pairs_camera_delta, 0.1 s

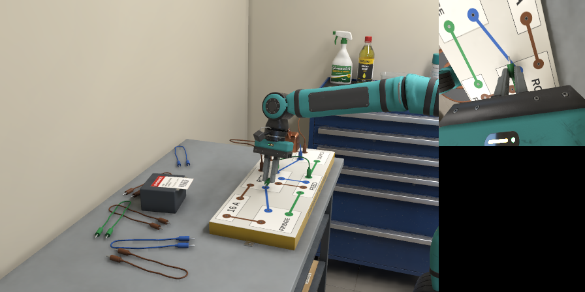R 153 100 1498, -13 98 12, -88 -17 45, 12. Base. Camera 703, -1 -93 -35

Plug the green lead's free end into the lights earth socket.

position x=+17 y=-48 z=+0 rotation rx=+7.6 ry=-8.0 rz=-6.0 grip=-12 | base forward=+0 left=+0 turn_left=+0.0
